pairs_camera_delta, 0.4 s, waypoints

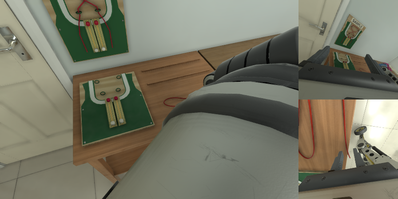R 173 90 572, -12 69 72, 62 62 -48, 32. L -339 62 199, 9 -74 67, 94 -15 -29, 110. Base. Head -52 52. Camera 1342, 0 -62 -79

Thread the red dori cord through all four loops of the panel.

R: position x=-4 y=+8 z=+13 rotation rx=+3.5 ry=+5.8 rz=-0.4 grip=-12 | L: position x=+0 y=+0 z=+0 | base forward=+0 left=+0 turn_left=+0.0 | head pan=+0.1 tilt=-0.1
